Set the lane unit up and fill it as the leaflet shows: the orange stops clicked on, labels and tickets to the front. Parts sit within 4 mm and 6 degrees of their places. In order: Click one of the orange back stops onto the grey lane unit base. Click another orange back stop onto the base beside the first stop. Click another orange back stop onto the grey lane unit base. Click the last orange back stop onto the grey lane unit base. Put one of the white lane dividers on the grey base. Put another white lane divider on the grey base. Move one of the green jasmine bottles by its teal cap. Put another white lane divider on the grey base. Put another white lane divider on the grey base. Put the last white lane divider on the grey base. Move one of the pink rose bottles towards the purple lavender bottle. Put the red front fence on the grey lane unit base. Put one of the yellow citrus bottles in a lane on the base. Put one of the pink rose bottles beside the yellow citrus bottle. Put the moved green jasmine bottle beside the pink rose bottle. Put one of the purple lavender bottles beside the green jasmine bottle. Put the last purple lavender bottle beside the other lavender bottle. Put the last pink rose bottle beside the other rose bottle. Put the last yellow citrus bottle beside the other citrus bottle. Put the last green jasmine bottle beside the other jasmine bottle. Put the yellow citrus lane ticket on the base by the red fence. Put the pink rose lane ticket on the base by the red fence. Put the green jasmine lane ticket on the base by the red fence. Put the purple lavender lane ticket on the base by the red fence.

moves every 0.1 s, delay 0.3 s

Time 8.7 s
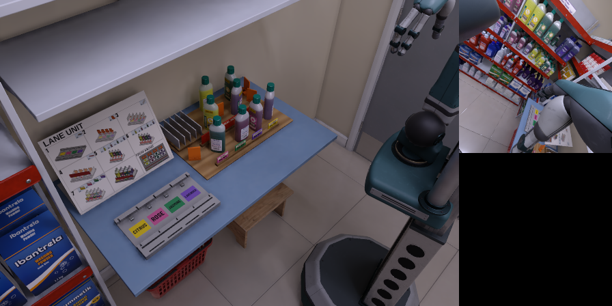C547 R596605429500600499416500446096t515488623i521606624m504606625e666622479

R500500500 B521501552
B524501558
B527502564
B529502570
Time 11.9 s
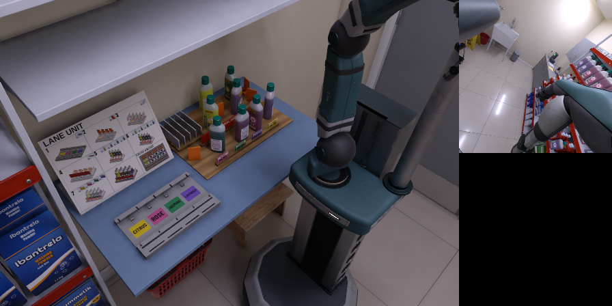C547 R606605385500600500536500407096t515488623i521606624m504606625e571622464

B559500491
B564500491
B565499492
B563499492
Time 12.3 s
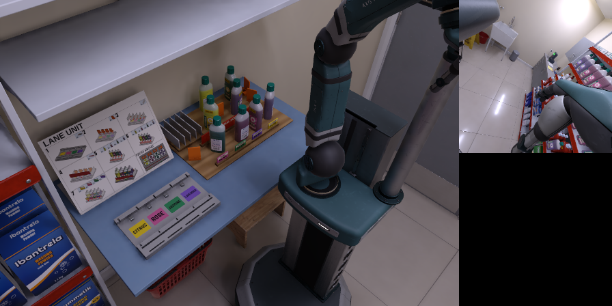C547 R594605374500600500536500407096t515488623i521606624m504606625e561622454

B559499493
B552499495
B541499495
B528499496
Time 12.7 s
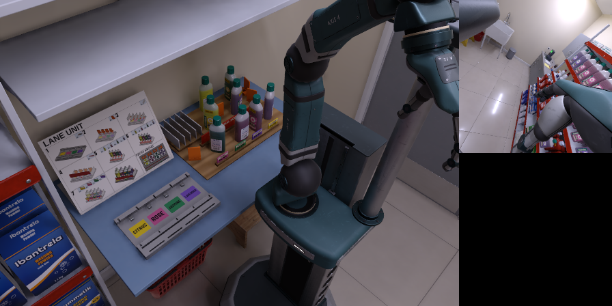C547 R573605356501600500535500407096t515488623i521606624m504606625e541622437

B514499497
hold
R502499502
hold
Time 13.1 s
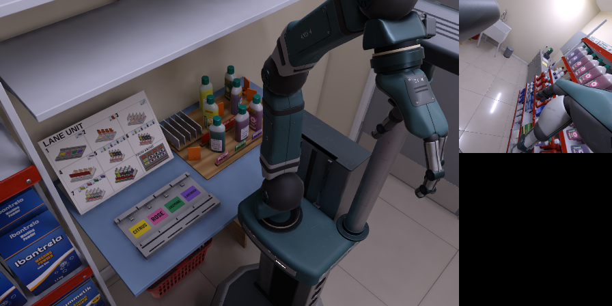C547 R560605345501600501534500406096t515488623i521606624m504606625e528622425

hold
hold
hold
hold
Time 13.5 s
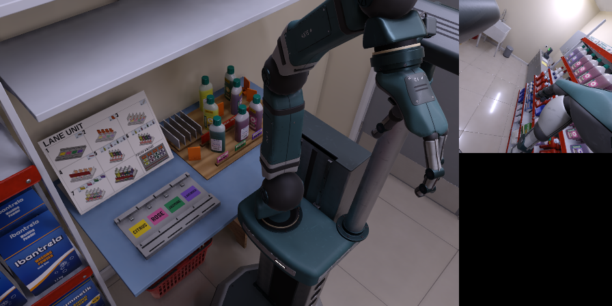C547 R561605346501600500534500406096t515488623i521606624m504606625e527622424

hold
R488497497501504501500t500502501i500498501m500498500 B500500500
R474495494503509502500t500512501i500488501m500488500
R458497490505516503500t500511501
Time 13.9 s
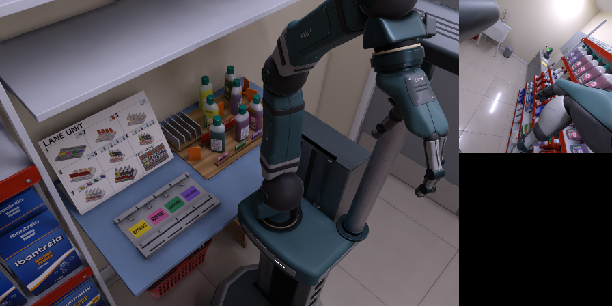C547 R561605346501600500535500406096t515488623i521606624m504606625e527622424

R446501489507520503500t500513500i500488500m500488500
R438504492508523503500t500511500i500489500m500488500
R434507496508524502500t500513500i500488500m500488500
R432512500509525502500t500514500i500488500m500488500
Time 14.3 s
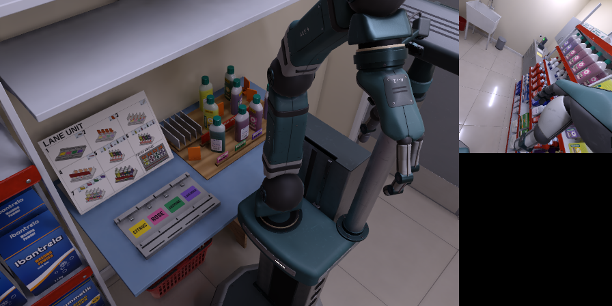C547 R549604343499600505519506402081t515499624i521594626m504596625e530621422

R432515505509525501500t500512500i500489500m500488500
R433518510509525499500t500510500i500488500m500488500
R434521516508525498500t500509500i500488500m500488500
R437525522507526498500t500509500i500487500m500488500
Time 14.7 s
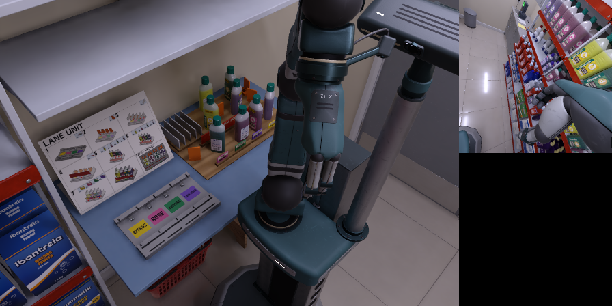C547 R525608342501598518485518403052t515514624i521580626m504581625e534621417

R440528527507526497500t500510500i500494500m500492500
R444530533506526496500t500509500i500494500m500494500
R448532536505526496500t500504500m500496500
R452533540504526496500t500500499m500499500
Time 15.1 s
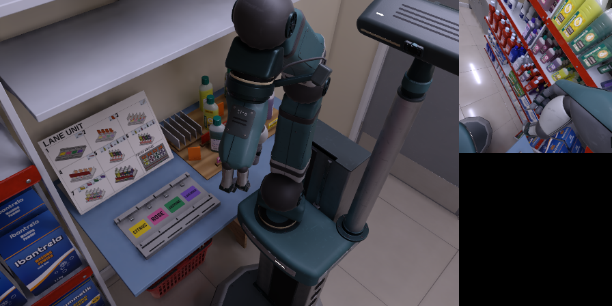C547 R501617348513596526453529417026t515525624i521565626m504567626e537620416

R455534543503526496500t500506498i500495498m500497499
R458536545503526496500t500502500i500500499m500499500
R461537547502526496500i500501500
R464537549501526497500
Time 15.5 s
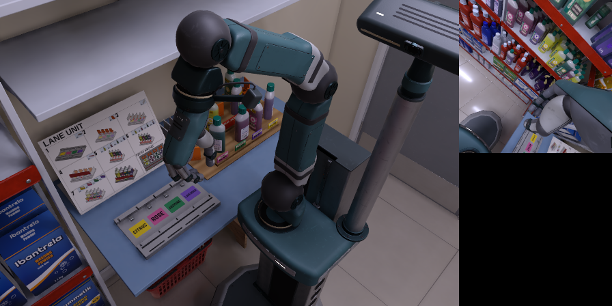C547 R483629362530592525429539441017t515530624i521561626m504562626e541621416

R467537551500526497500
R471538552500526498500
R474539552500526499500
R477538553499525500500
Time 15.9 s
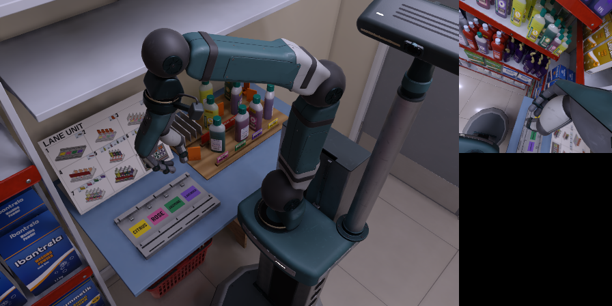C547 R469644379542590513415544471014t515532624i521562625m504561626e545621414

R479538554499525500500
R482539554499524501500
R484540555499524502500
R487539555500524503500
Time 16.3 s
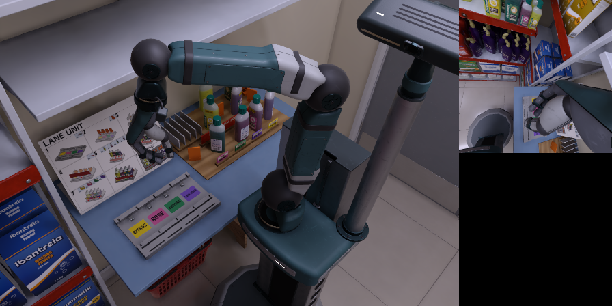C547 R459660398546588496412547503014t515532624i521562625m504561626e547621410

R490539555500524504500
R493539555500523506500
R495539555501522507500
R498539556501522508500
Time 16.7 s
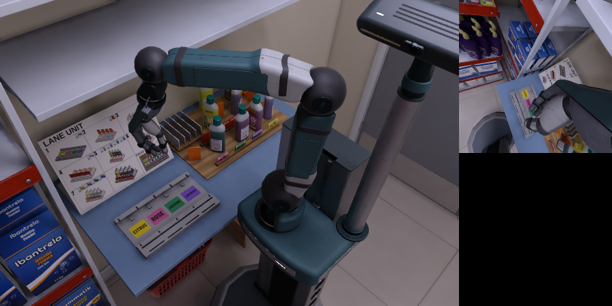C547 R452675418540589480417545533014t515532624i521562625m504561626e544621407

R501539556502522509500
R504539555503522510500
R506539554504522511500
R508539554504521511500
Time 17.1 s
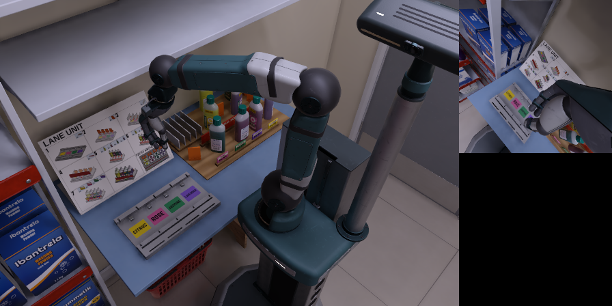C547 R449691439524592470428538558014t515532624i521562625m504561626e541620405

R510539554505521512500
R512539554506520513500
R514538552507520514500
R516538551508519514500
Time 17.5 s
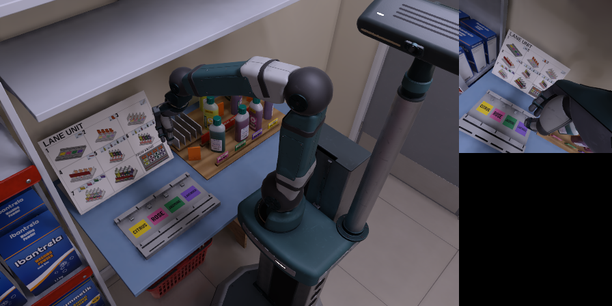C547 R450707459501595470444526579014t515532624i521562625m504561626e537620406

R517538551509519514500
R518539551510518514500
R518539550510517515500
R518538549511516515500
